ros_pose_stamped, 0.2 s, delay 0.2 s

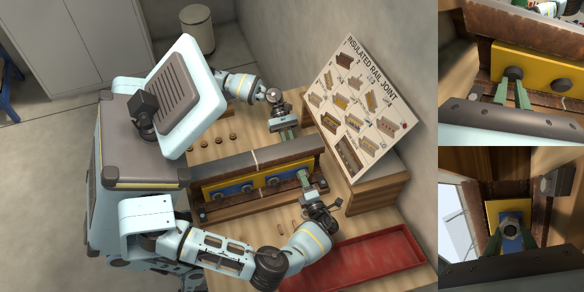R 575 -67 101, -1 100 0, 17 0 -98, 36. L 580 79 98, 1 -90 -43, -100 -2 1, 16. Base. Camera 252 -766 1316, 4 61 -79, 97 -22 -12
right_pose: {position: {x: 0.5754, y: -0.0675, z: 0.1012}, orientation: {x: -0.704, y: -0.064, z: -0.059, w: 0.705}}
right_gripper: {position: 0.0356}
left_pose: {position: {x: 0.5802, y: 0.0785, z: 0.0979}, orientation: {x: 0.605, y: -0.589, z: 0.379, w: 0.379}}
left_gripper: {position: 0.0157}
base: {forward: 0.0000, left: 0.0000, turn_left: 0.000}

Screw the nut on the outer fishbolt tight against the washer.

right_pose: {position: {x: 0.5752, y: -0.0678, z: 0.1013}, orientation: {x: -0.686, y: -0.165, z: -0.164, w: 0.689}}
right_gripper: {position: 0.0486}
left_pose: {position: {x: 0.5790, y: 0.0723, z: 0.0982}, orientation: {x: 0.604, y: -0.588, z: 0.380, w: 0.380}}
base: {forward: 0.0001, left: 0.0000, turn_left: 0.000}
